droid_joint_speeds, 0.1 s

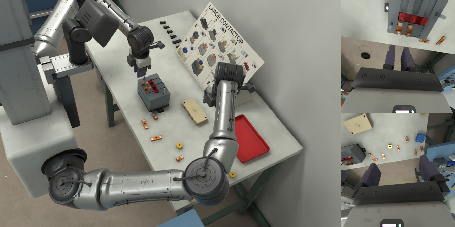R joints 114 34 -96 89 110 -98 56, 547 -168 303, 0 0 -100, 0 -100 0, 94. L joints 114 48 -109 122 103 -81 72, 431 198 175, 0 0 -100, 2 -100 0, 18. Torso joints 232. Base. Camera 40 -660 1188, 33 49 -81, 89 -45 9

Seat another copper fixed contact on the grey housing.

[0.00, 0.00, 0.00, 0.04, 0.01, 0.01, 0.03, 0.00, 0.00, 0.03, -0.01, 0.03, 0.00, -0.01, 0.00, 0.81, 0.000, -0.011, 0.001, 0.07]
